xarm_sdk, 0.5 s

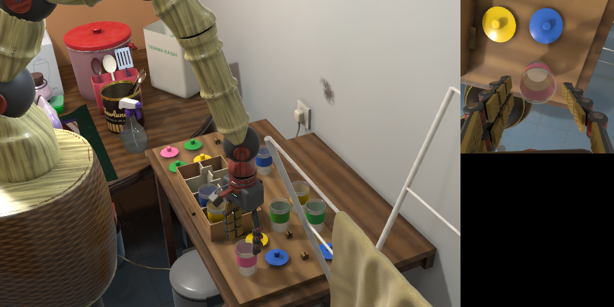R 502 -120 132, -1 0 -100, 43 -90 0, 69. Base. Camera 253 -1132 1085, 18 81 -56, 97 -25 -5
arm.set_servo_cartesian([501.6, -120.1, 132.1, -179.8, 0.3, 25.4])
arm.set_gripper_position(442)
base.move(0.0, 0.0, 0.0)

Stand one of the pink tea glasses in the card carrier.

arm.set_servo_cartesian([502.0, -120.9, 112.6, -179.9, 0.2, 25.4])
base.move(0.0, 0.1, 0.0)
